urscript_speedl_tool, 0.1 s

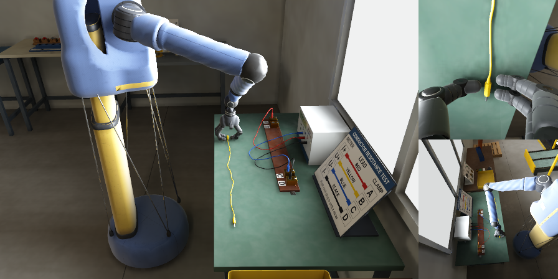R 80 1062 1756, -7 99 14, -100 -6 -3, 26, tips 0 -25 158, 15 24 160, -15 23 160. Base. Camera 1066, -1 52 86, 100 3 0

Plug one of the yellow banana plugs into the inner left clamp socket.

speedl(in_tool([0.000, 0.000, 0.000, 0.00, 0.00, 0.00]), a=5)
rq_move(228)
set_thumb([0.000, 0.000, 0.000])
set_index([0.000, 0.000, 0.000])
set_middle([0.000, 0.000, 0.000])
set_base([0.000, 0.000, 0.00])
